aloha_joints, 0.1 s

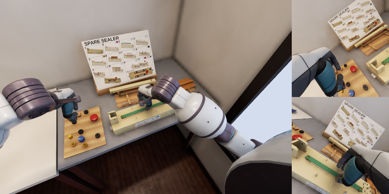R joints 25 37 -18 130 21 -85 35, 571 -213 922, 4 3 -100, 100 2 4, 23, tips 21 36 154, 33 79 154, 9 79 155. L joints 79 51 -74 131 40 -84 70, 583 111 1015, -1 0 -100, -100 10 1, 6, tips 25 -40 133, 26 -77 135, 9 -54 93. Torso joints 524. Base. Head -24 48. Camera 153 -31 1497, 61 -27 -75, -41 -91 0
[1.385, 0.890, -1.285, 2.278, 0.699, -1.469, 1.226, 0.05, 0.025, -0.040, 0.133, 0.026, -0.077, 0.135, 0.009, -0.054, 0.093, 0.428, 0.644, -0.323, 2.267, 0.363, -1.491, 0.619, 0.19, 0.021, 0.036, 0.154, 0.033, 0.079, 0.154, 0.009, 0.079, 0.155, 0.524, 0.000, 0.000, 0.000, -0.419, 0.845]

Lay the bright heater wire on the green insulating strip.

[1.375, 0.793, -1.304, 2.226, 0.650, -1.511, 1.267, 0.05, 0.025, -0.039, 0.133, 0.027, -0.076, 0.135, 0.009, -0.054, 0.093, 0.449, 0.684, -0.263, 2.228, 0.443, -1.471, 0.583, 0.18, 0.021, 0.037, 0.154, 0.033, 0.078, 0.154, 0.009, 0.079, 0.155, 0.524, 0.000, 0.000, 0.000, -0.419, 0.846]
